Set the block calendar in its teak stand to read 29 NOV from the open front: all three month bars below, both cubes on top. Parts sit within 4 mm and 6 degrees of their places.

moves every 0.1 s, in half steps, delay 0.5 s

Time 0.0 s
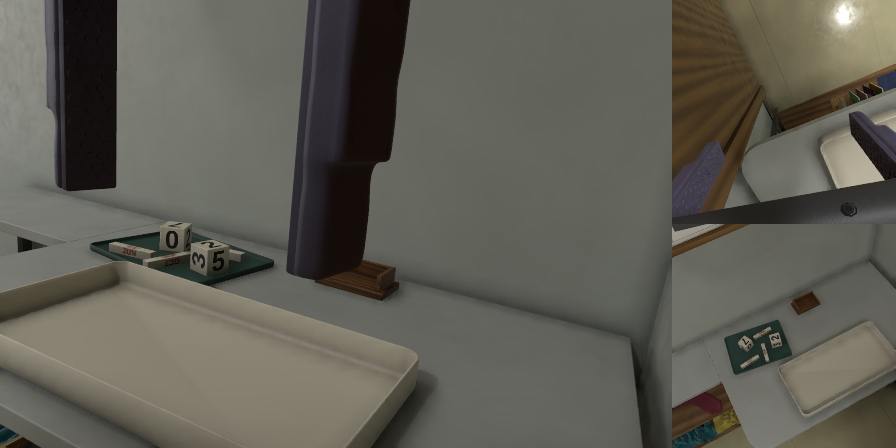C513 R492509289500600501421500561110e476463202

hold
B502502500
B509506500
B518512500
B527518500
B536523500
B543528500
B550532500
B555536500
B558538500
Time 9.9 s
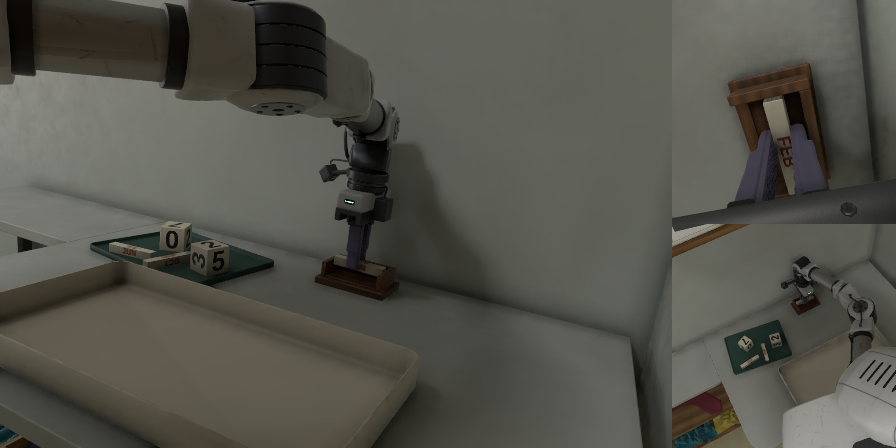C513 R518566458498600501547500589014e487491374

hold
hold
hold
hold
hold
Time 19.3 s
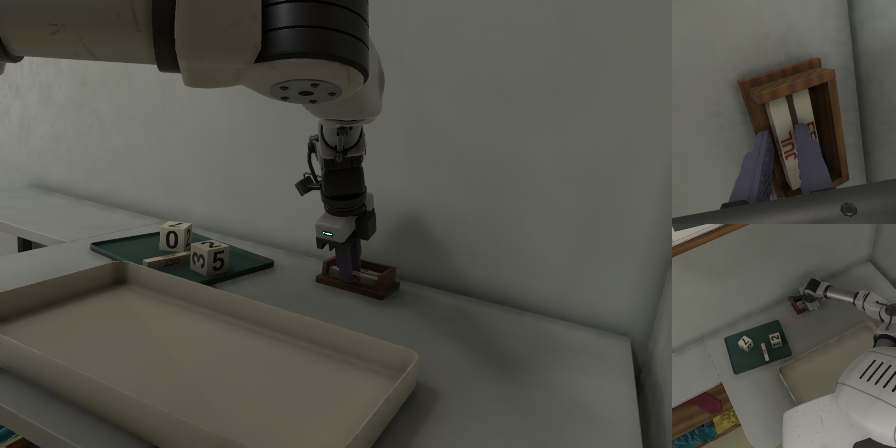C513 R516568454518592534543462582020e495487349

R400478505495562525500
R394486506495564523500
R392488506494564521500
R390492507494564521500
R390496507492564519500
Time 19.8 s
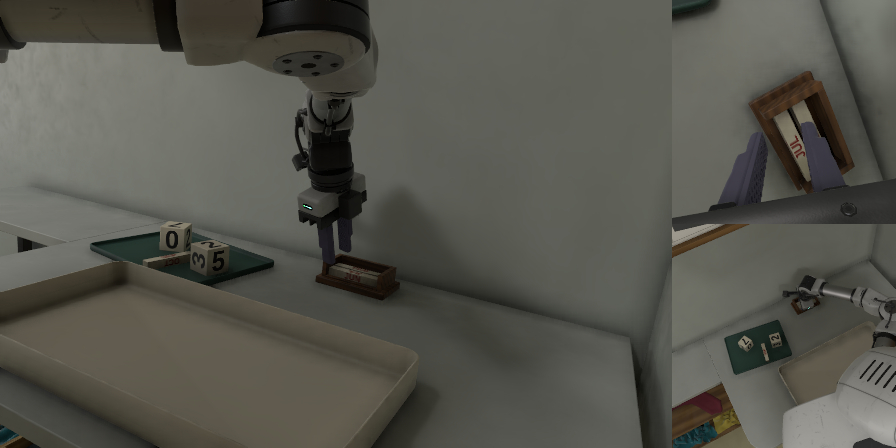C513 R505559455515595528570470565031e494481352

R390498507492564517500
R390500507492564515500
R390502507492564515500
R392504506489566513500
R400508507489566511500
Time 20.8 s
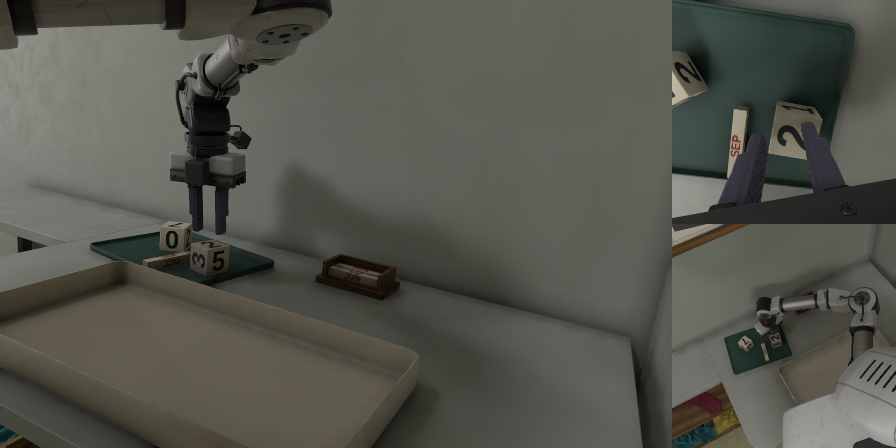C513 R451557459503600506593499463031e484475377

hold
R500500500500500500500
R500500500
hold
R500512500
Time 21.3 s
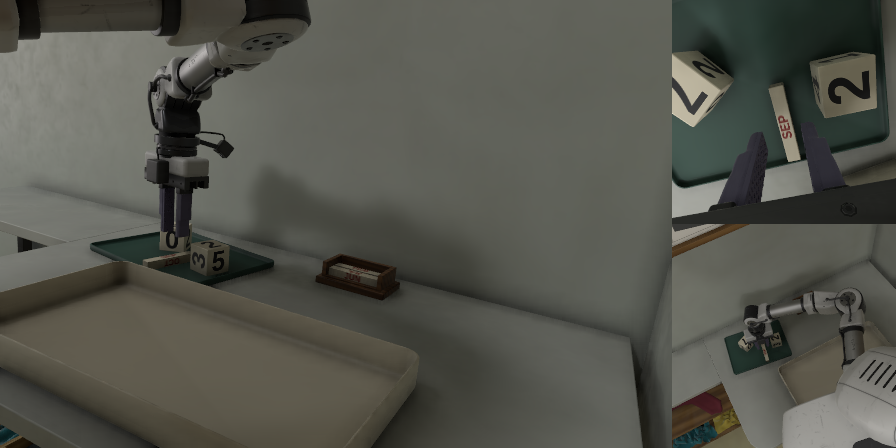C513 R441559460500600500578500438031e481476383

R500534498
R500552498
R498554500
R498542500500500500477
R500522500
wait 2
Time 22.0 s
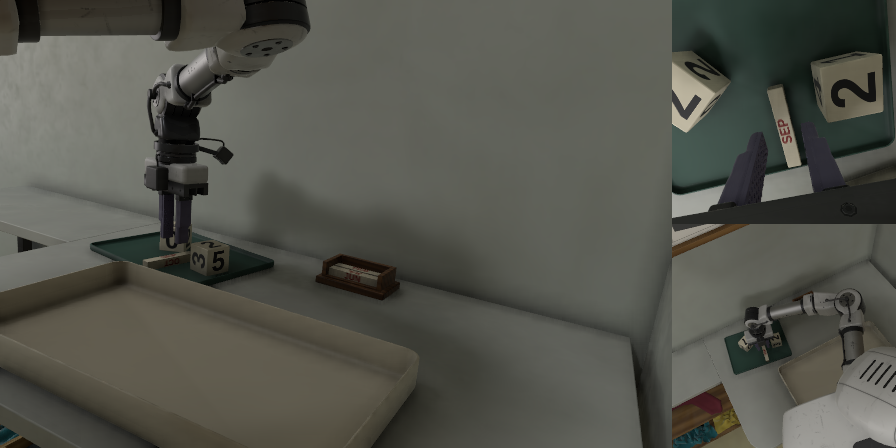C513 R441565460500600500578500438031e481479384

hold
hold
R500498500500500500494
hold
hold
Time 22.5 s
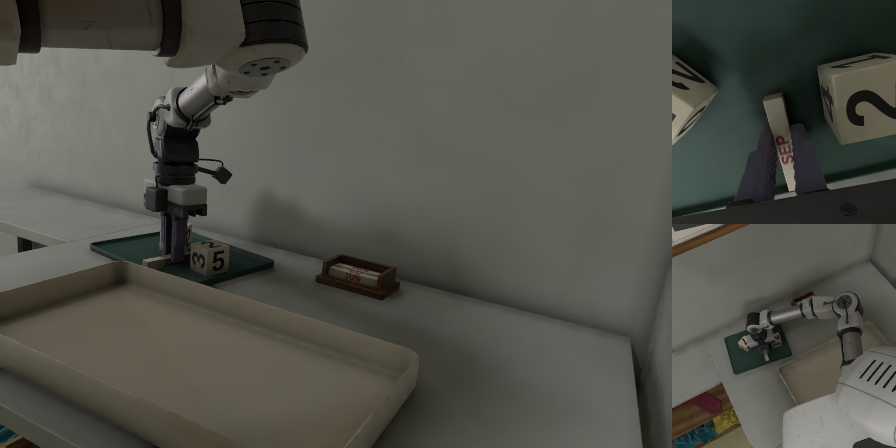C513 R441570460500600500578500438014e480482385

hold
R500490500500490500500
R500480500500476500500
R502480500500450500500
R504490498500428500500
R506498497500412502500
R506500497500406502500
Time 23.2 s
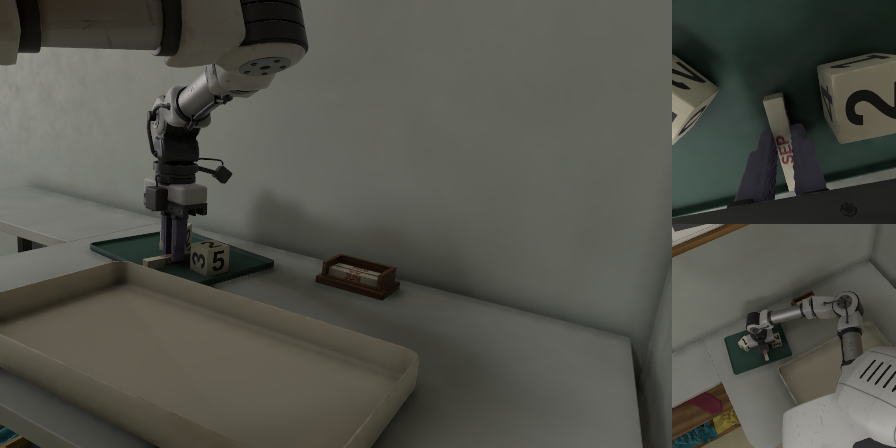C513 R441570460500600500580500439014e480482385

R506502497500408502500
R504504498500414500500
R504504498500432500500
R502502498500450500500
R500502498500474500500
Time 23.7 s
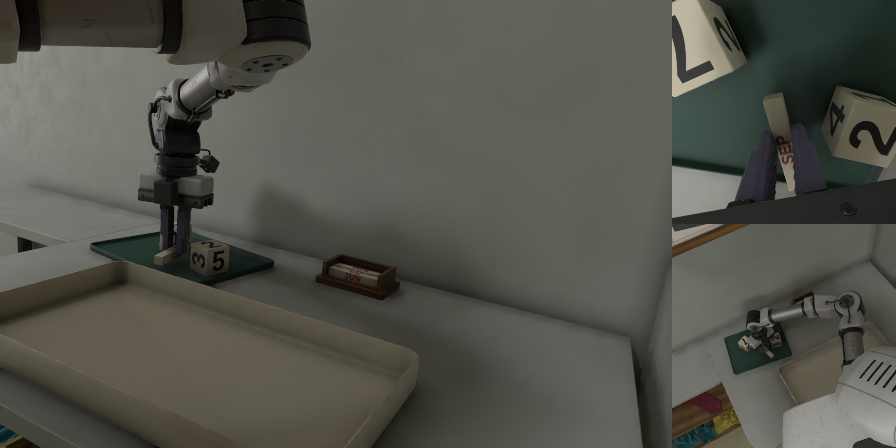C513 R442567459500600500600500497014e482482383

hold
R500500500
R500500500500500500500
hold
R500504500
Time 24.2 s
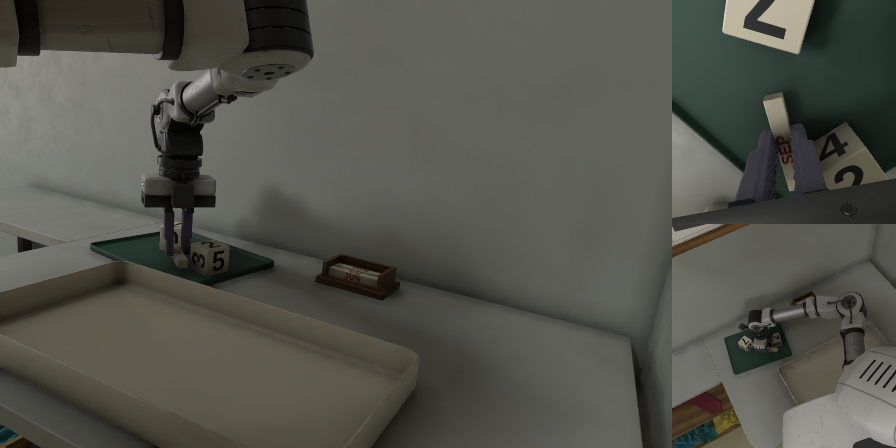C513 R442568459500600500588500548014e482483383

R500508500
R500512502
R500512502
R500508500500500500511
hold
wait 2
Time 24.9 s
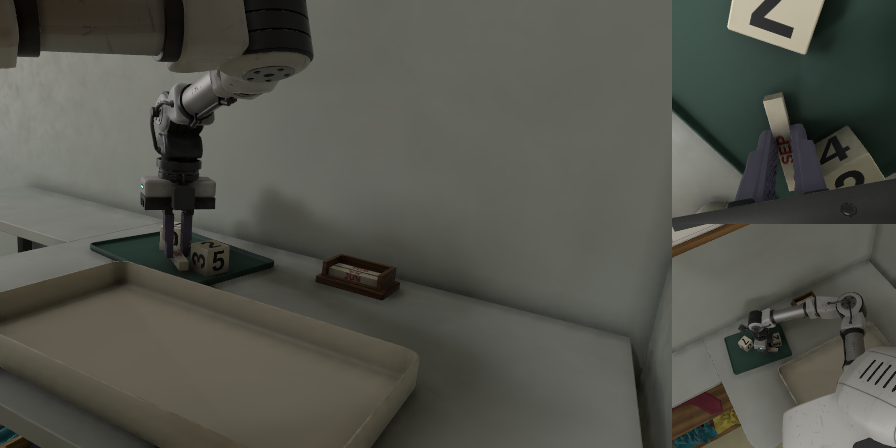C513 R442569459500600500588500548014e482484383

hold
hold
hold
hold
R500484500502494498500
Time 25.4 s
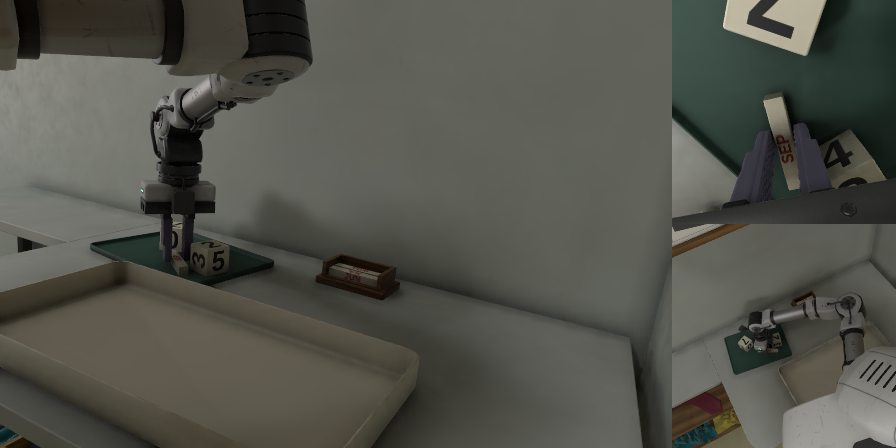C513 R442570459500600500588500548025e482485383

R500470500503486494500
R498466498506462483500
R495474494509440471540
R493478491508426463540
R493478491505420457540
R493478491501420454540
R493482491494420450540
R493484491490424447540e471478527
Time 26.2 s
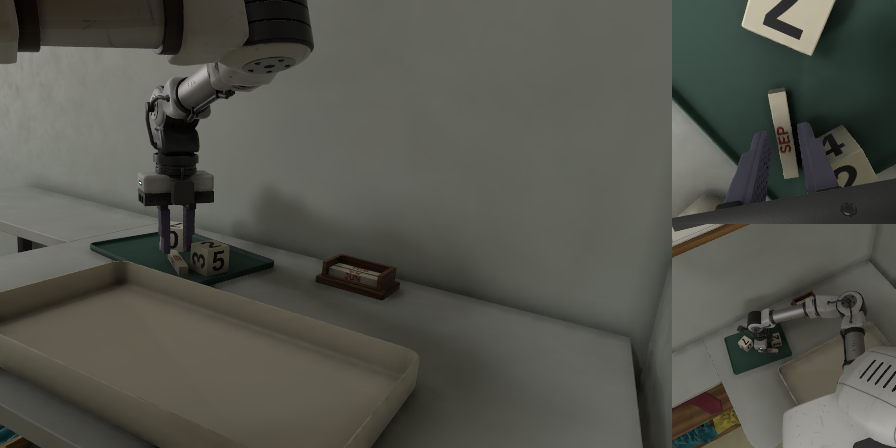C513 R442565459508600504577491563025e481478383

R493484491486426445540e471488529
R493488491482434446534e474506533
R495488493480442446500e468498536
R495494494483456456500e475510531
R498496498486468467500e488514519
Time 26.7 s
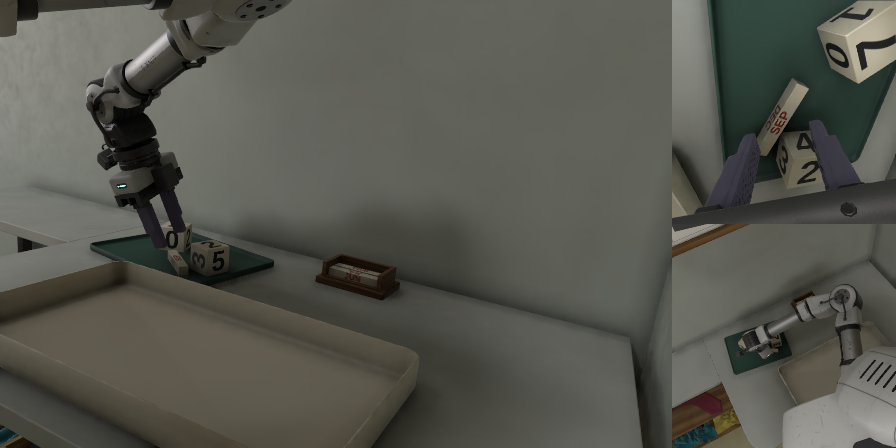C513 R440560456538590521511473596059e474467388

R500500498492484483500
hold
hold
hold
hold
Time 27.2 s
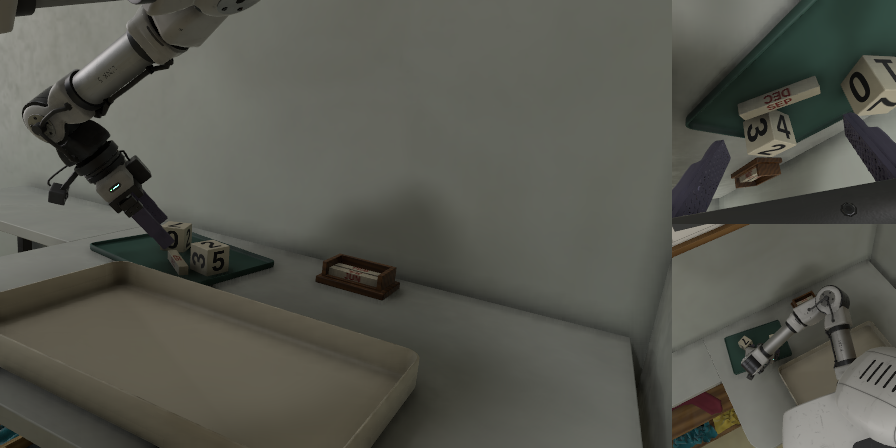C513 R439557454560573533455496589100e469468395

R494516499500502500503
R492532497
R504550504
R522554514
R528548517
R524534515500500502477
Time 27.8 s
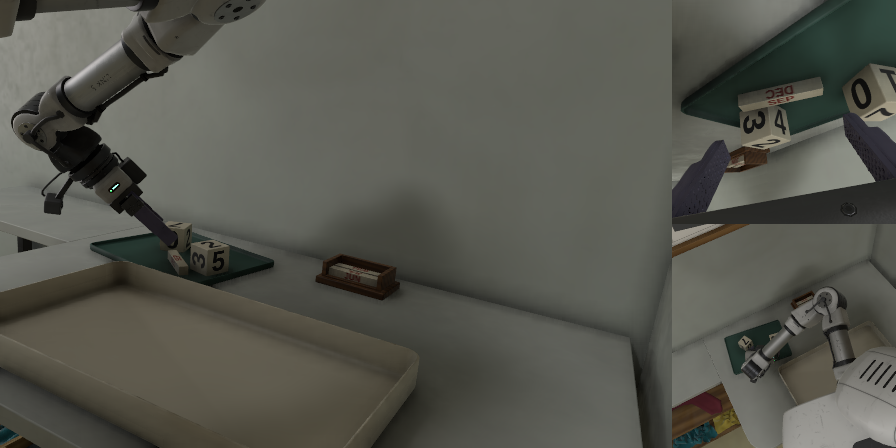C513 R439557454562571534451500587100e468469396

R515518508
hold
hold
hold
hold
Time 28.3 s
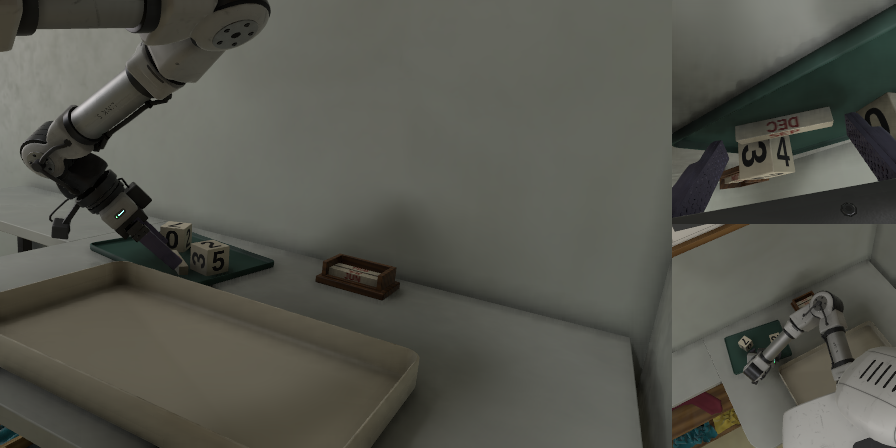C513 R442569456562571534452500588103e468477398

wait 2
R500478500
R500454500500500502500
R504426500501502510500
R511418495503506524500e541450435
R535438486504514550500e578470386
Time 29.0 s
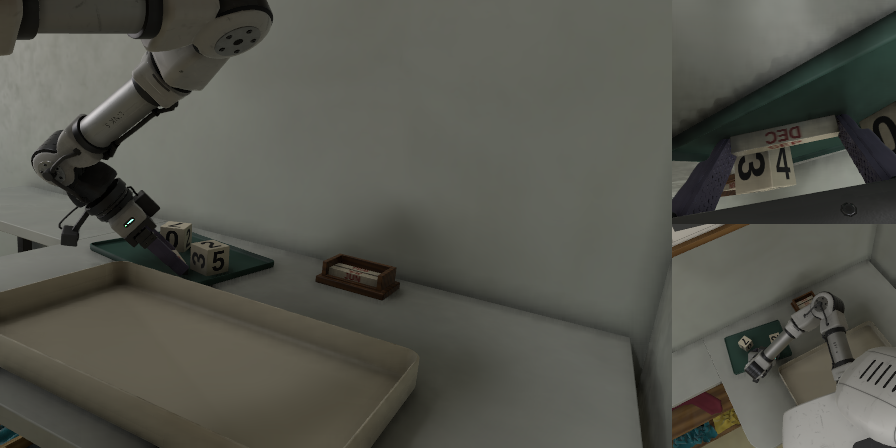C513 R443570457562571534452500588089e469477398

R558472477504520572500
R573498473504524584500
R577512473502526588500
R577520473498528587500
R579526473492528586500e541610385
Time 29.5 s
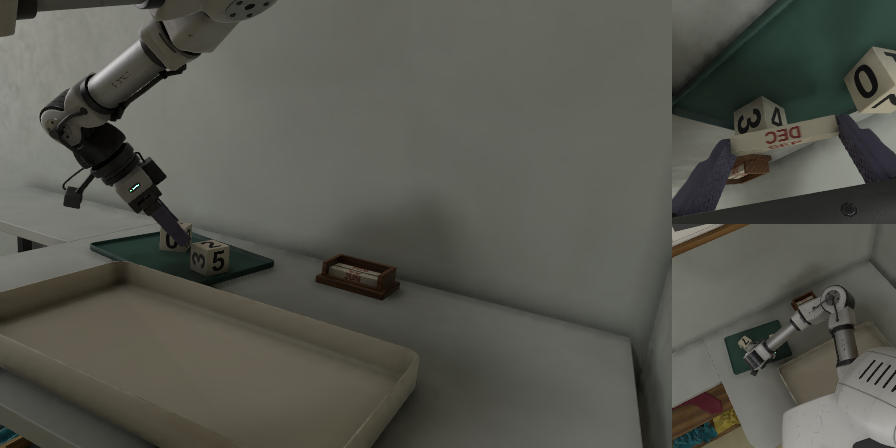C513 R446555456550580533457491590089e477467385

R579532473487526584500
R575538473483526582500
R568542476481524577500
R558540479478520571500
R543536485480514557500
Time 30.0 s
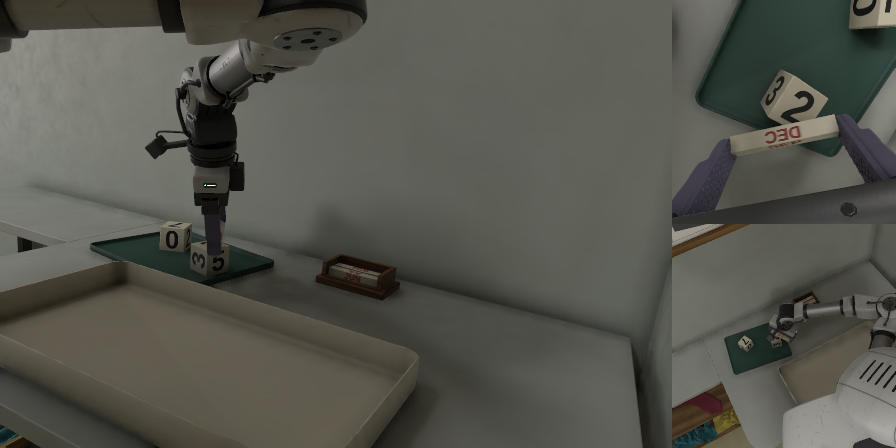C513 R465557449490596528494472596089e495483348

R525528491484510540500
R510518497492504521500
R502506498497502506500
R500500500
hold
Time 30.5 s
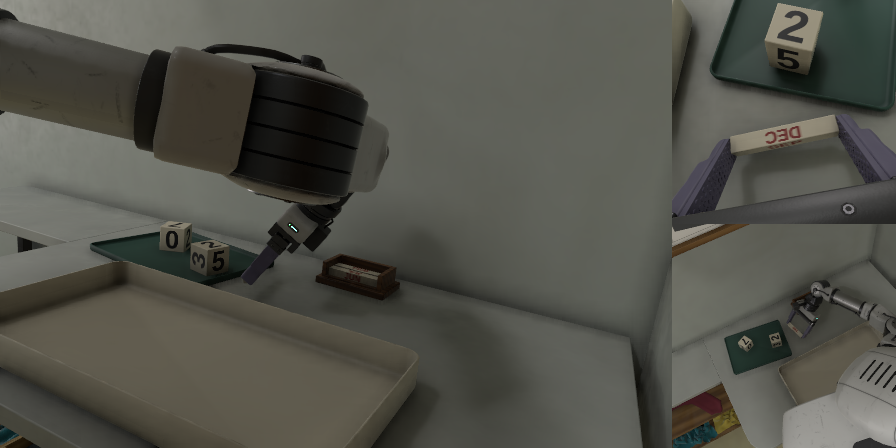C513 R481567442438576521525494597089e495509345

hold
R500506500
R500512500
R500512500
R500510502500500500511
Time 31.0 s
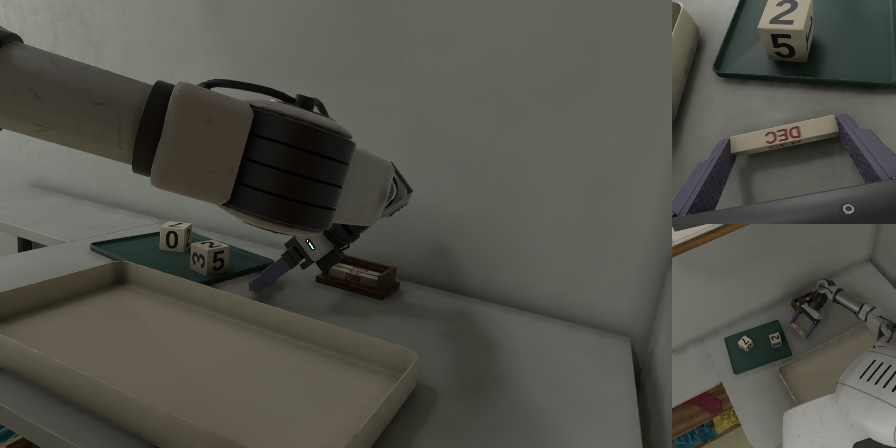C513 R483569442432570520528500596089e494512347

hold
R500502500
hold
hold
hold
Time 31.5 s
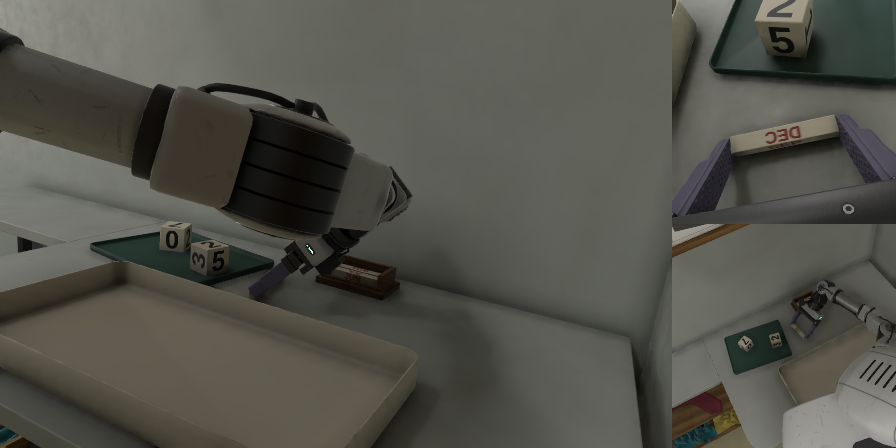C513 R483571442432570520528500596089e494513347

R506488499496504498500
R512476499487512495500
R512470499470528487500
R506474499456546481460
R500478502447560476460
R498480504446568472460
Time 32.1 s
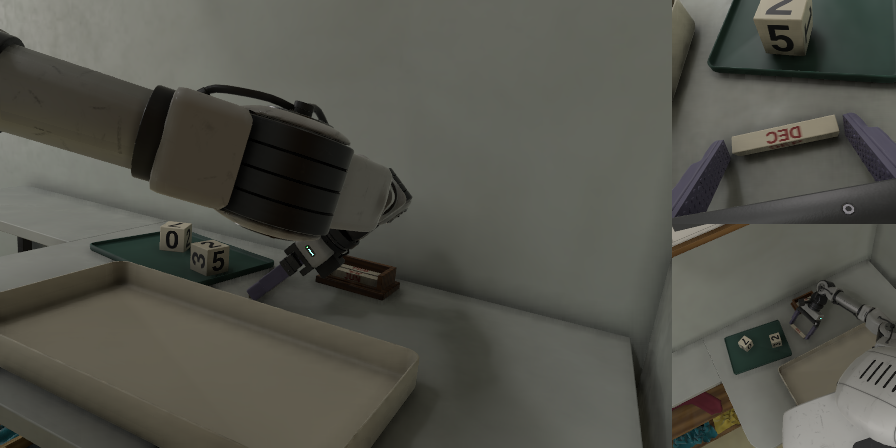C513 R483571442432571520528501596100e494513347

R496480504448572470460
R496482504454576469460
R496484504460580468463
R496484504466582466500
R496486504472578465500
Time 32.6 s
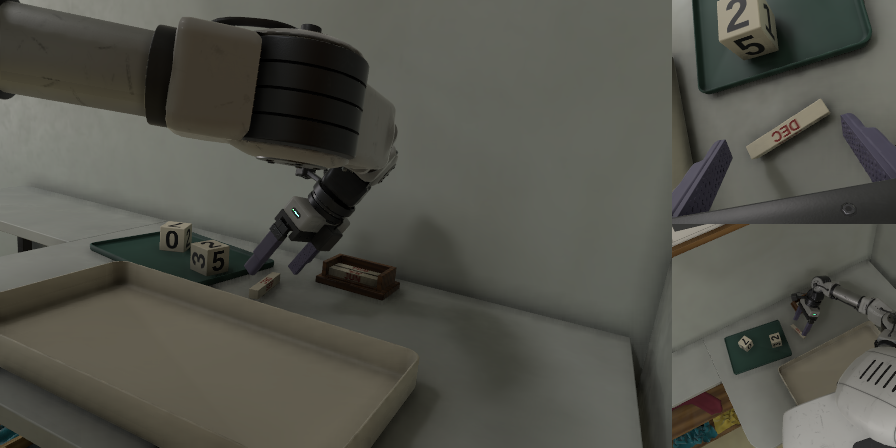C513 R484564442452586515566524571082e496495348

R496488504478572466500
R498492502487558473500e481464530
R498496502492542481500e494494515
R500500500497524490500
hold
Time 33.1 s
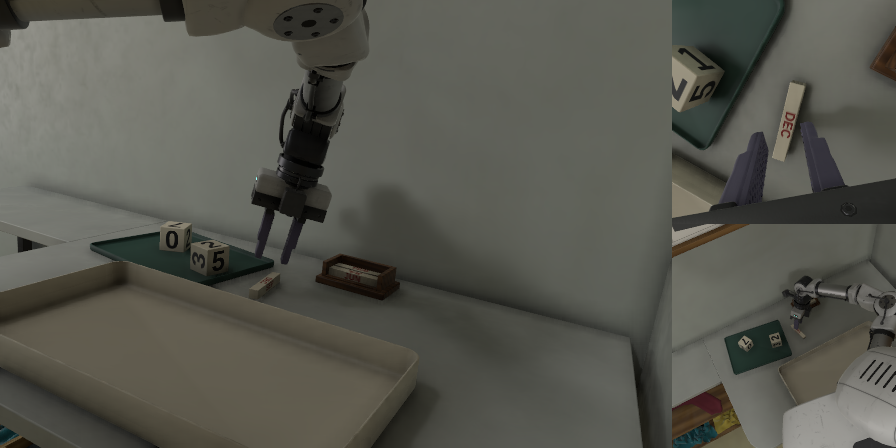C513 R483560443485599505599515505030e491471357

hold
hold
R500526502
R498550502
R498562502
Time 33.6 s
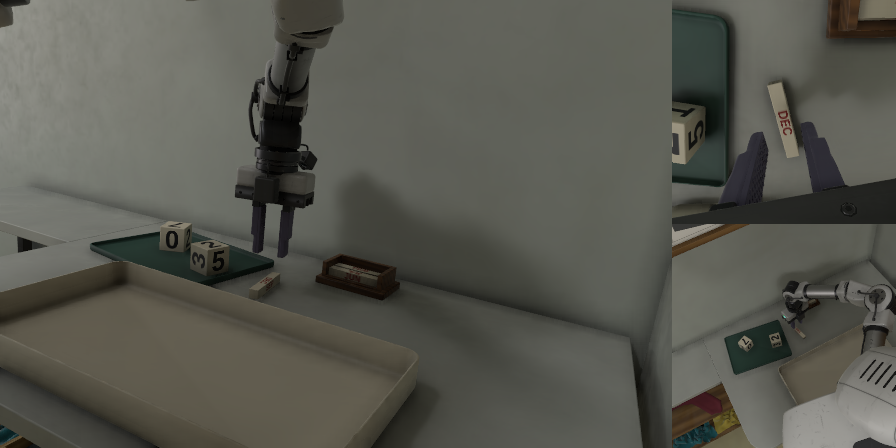C513 R483559444500600500596500472030e489466361

R498554500500500500477
R500534500
R500514500
hold
hold
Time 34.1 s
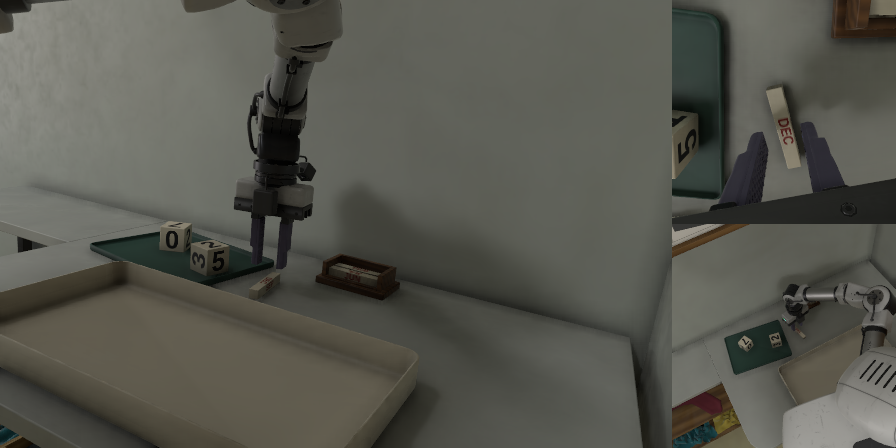C513 R483567444500600500596500473030e489470363

hold
hold
hold
R504486502502492500500
R510472503506480497500
R529464507511458495500
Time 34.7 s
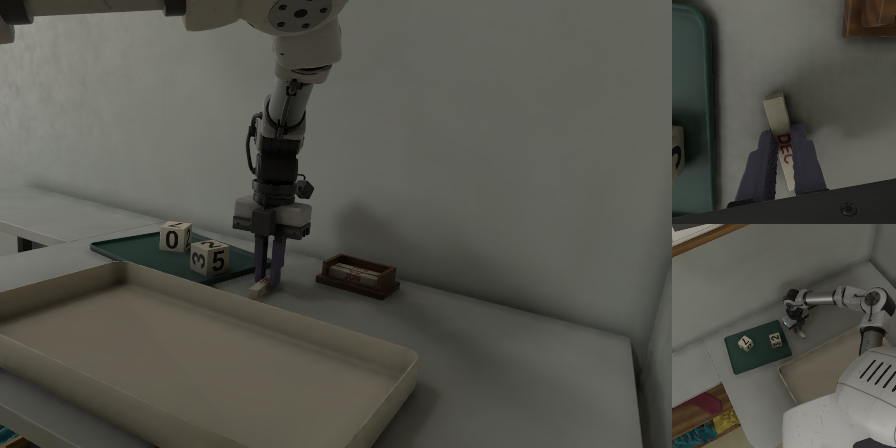C513 R483571444500600500596500473014e490473364

R548466511517436492500
R564470515521422488500
R574474516522416483500
R578480517520414480500
R578484517519416476500
R572488516519420472500
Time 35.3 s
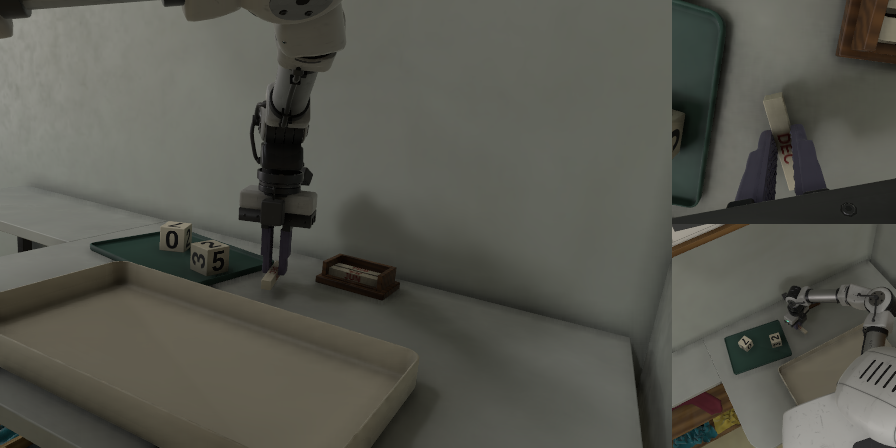C513 R488565445502600507600498499014e491471359

R564490513517426472500
R546496511511442477500
R529500507508458481500
R512502503505478489500
hold
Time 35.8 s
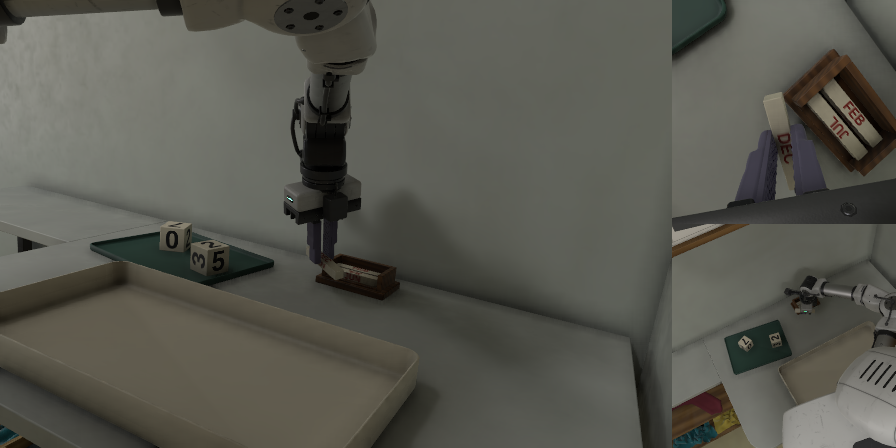C513 R507560449509596528573475563014e494476348

hold
hold
hold
hold
hold
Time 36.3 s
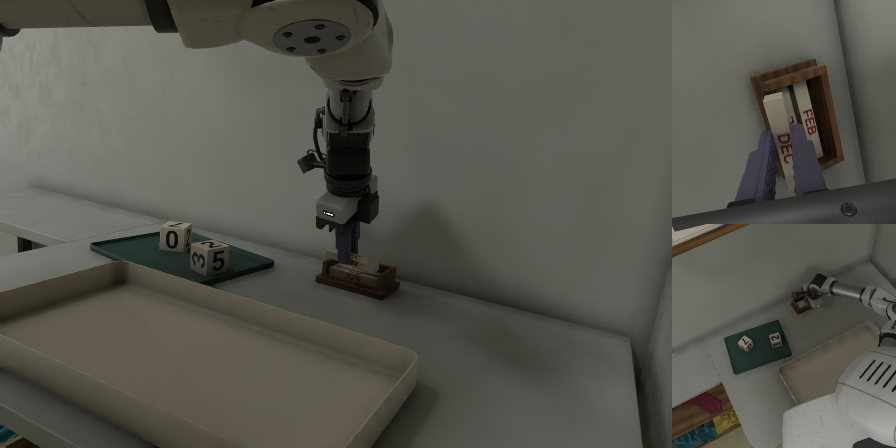C513 R514560450511592537546462580014e495479344

hold
R498506498
R498510496500500498500
R498512496
R500510498
R502508500
R504506500
R502508500498500496500
R500512500495500491500
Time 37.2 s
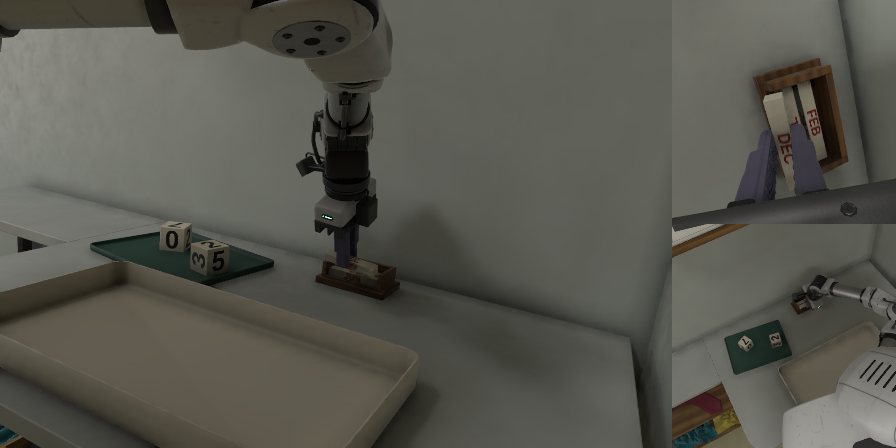C513 R514561450512592537546462580014e495479344

R498516502495500489500
R500518504495500491500
R503514510
R508508513
R508502517
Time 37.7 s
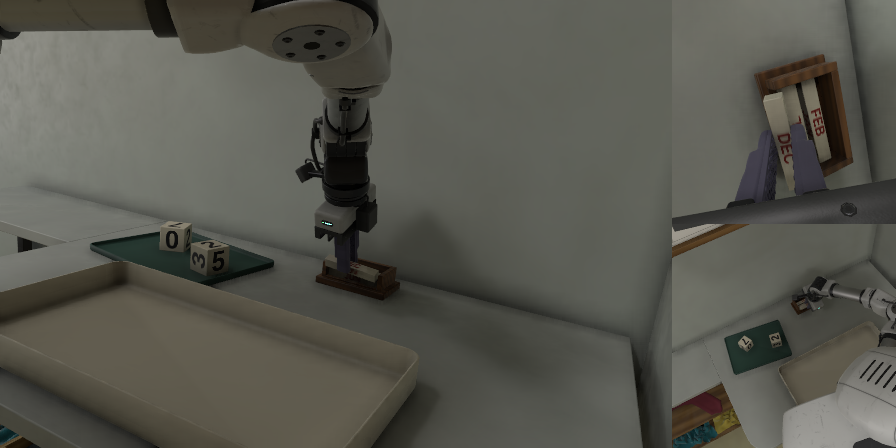C513 R514564450514592536545462581014e495479345

R508500519
R506502513
R505504507
R500504502
R500504498
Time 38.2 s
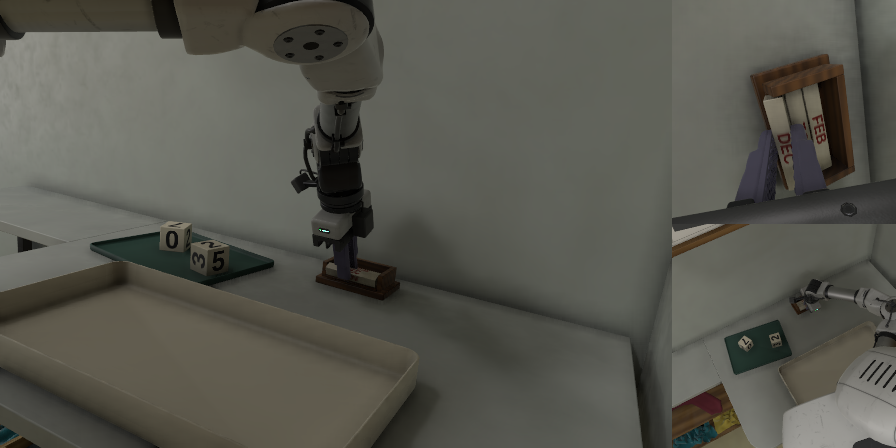C513 R515566452518593533543462582014e495480350

R498504496
R500504496500500500510
R498502498500500500506
hold
hold
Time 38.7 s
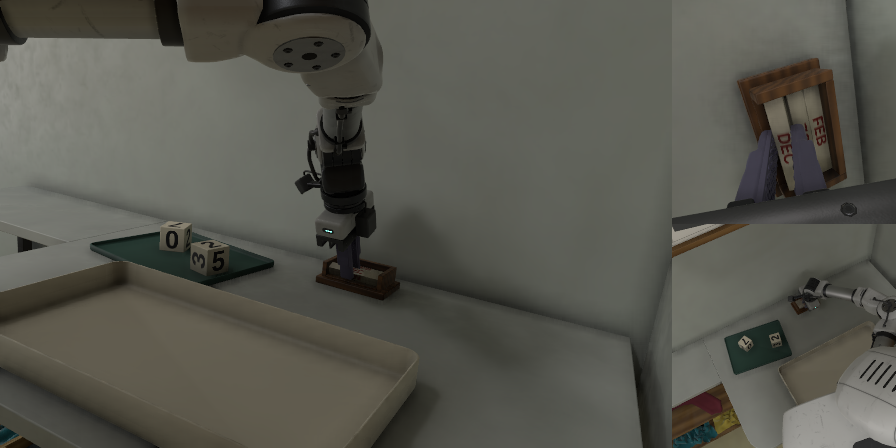C513 R516567454518593533543462582014e494481351

hold
hold
hold
hold
R498480500498502498540
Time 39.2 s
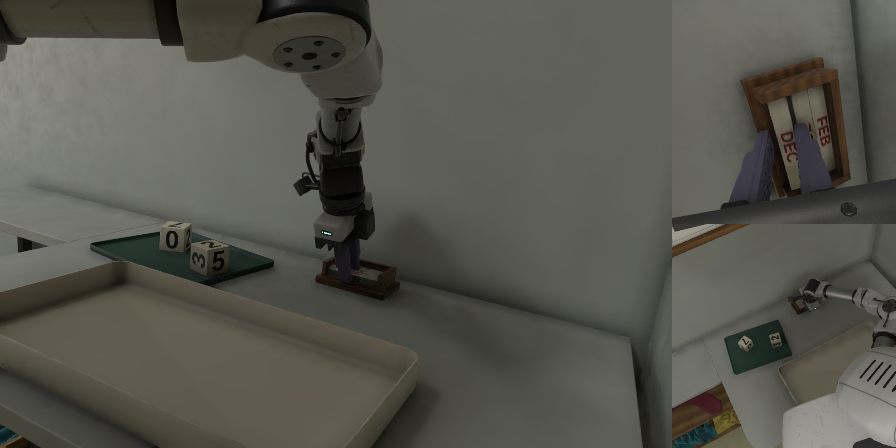C513 R516568454518593533543462582020e495481351

R490462499494502499540
R458454503483506494540
R426460504473512491540
R398468508468514488527
R386476507466516486500
R378484508466516486500
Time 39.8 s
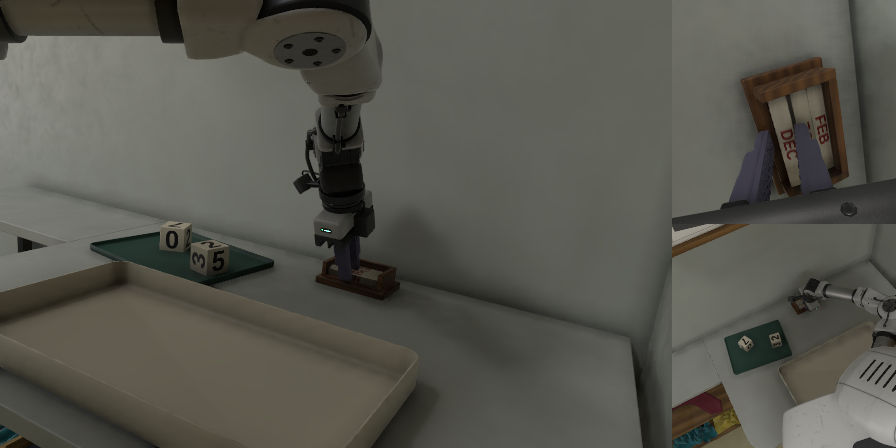C513 R515565454519593532543462582020e494480351

R376490508466516484500
R376494508466516484500
R378496508466516484500
R386500509468514484500
R394504508470514483500
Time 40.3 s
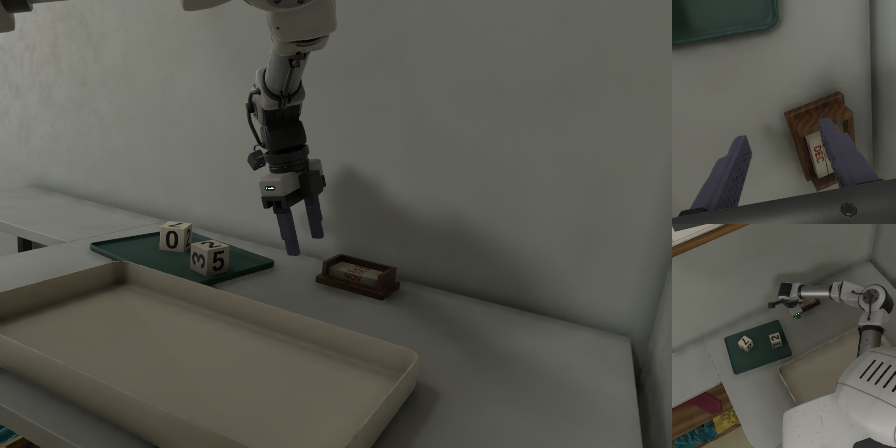C513 R490557456530595504551480584060e485467371

R420508505474512485500
R446508504481508488500
R476506501489504493500
R492502501496502498500
hold
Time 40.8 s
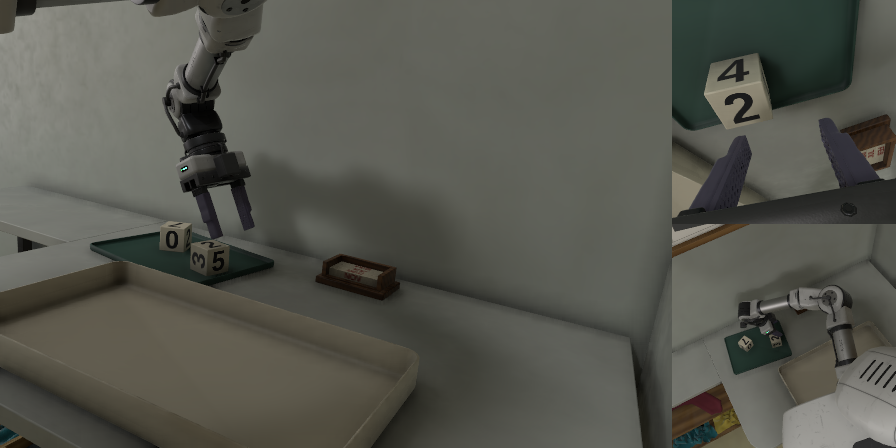C513 R461556458541587474560496580060e467468397

hold
hold
R504520496
R507538491
R515548486
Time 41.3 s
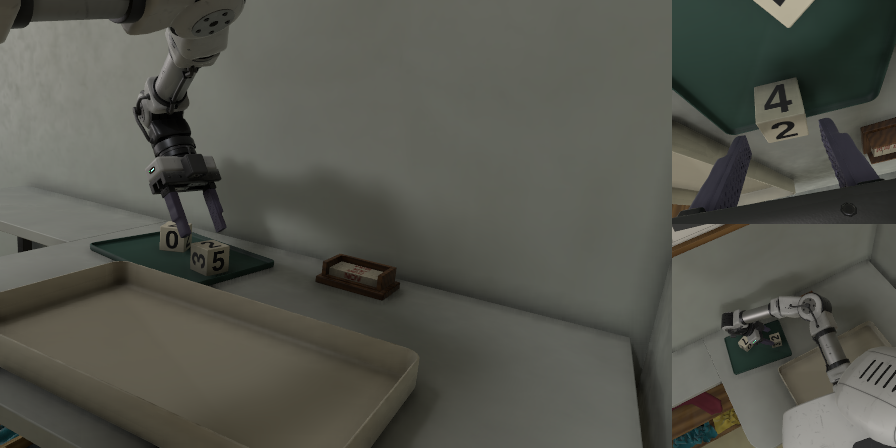C513 R454557458544582464563500577060e460472405

R517540486500500500475
R513526488
hold
hold
hold
hold
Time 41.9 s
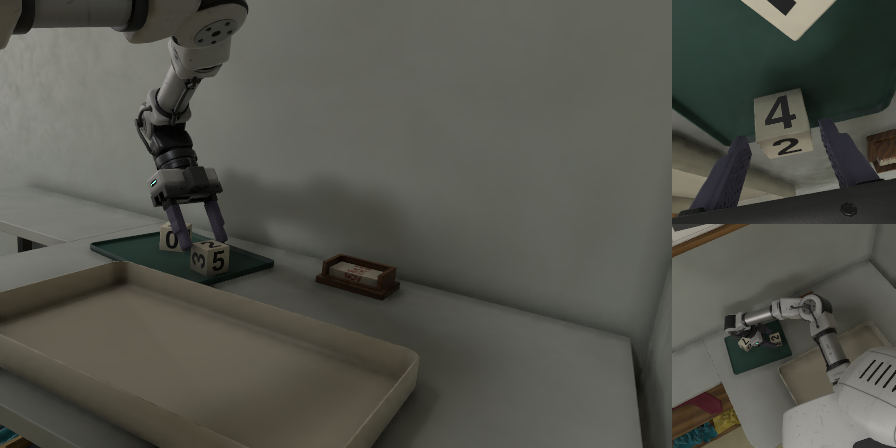C513 R456565457544582464563500577060e462476404

hold
hold
R502484500506502499500
R506468499514506496500
R524456501532516494500
